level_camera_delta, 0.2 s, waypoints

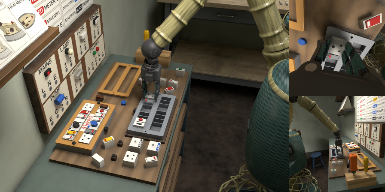R 23 883 1151, -1 100 0, 96 1 -26, 43. Camera 965, 0 62 79, 100 1 0

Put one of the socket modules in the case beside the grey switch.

R500506500500500500487
